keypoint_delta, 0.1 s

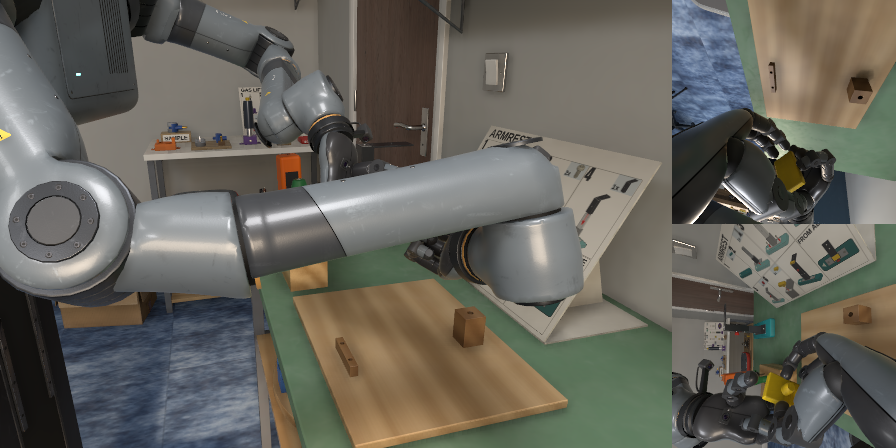R 79 185 579, -73 -14 67, 45 65 62, 14, tips 17 25 108, 26 66 109, 6 45 64, -14 43 57. L 76 179 589, 73 13 -67, 42 -86 29, 57, tips 17 -10 124, 27 -83 124, 6 -84 125, -13 -40 67. Camera 400, 0 32 95, 100 1 0

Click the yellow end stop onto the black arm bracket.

R500500500506509508494491491t502508497i499490495m500500500r500500500 L505501496498504499502496501t500499500i500500500m500500500r500500500
